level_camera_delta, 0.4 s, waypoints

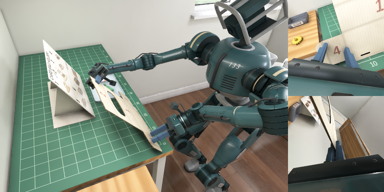R -186 475 712, 17 -29 -94, 69 -65 32, 2. L 57 635 563, -86 46 -22, -3 39 92, 49. Base. Camera 698, 2 60 80, 100 -3 0

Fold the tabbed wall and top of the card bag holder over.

R505513500490500521498 L486522485518509494500 B500500500
